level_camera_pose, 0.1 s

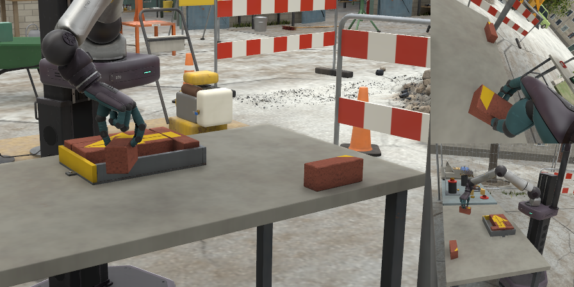R -207 391 1524, 3 100 -1, 100 -3 -8, 42, tips 15 18 124, 24 75 126, 7 75 125, -10 43 56, -22 42 51. Base. Camera 1340, 0 25 97, 100 0 0
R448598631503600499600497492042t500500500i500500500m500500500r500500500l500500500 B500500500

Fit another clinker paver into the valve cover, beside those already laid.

R451597644505600502594494532027t504535489i498481495m499482494
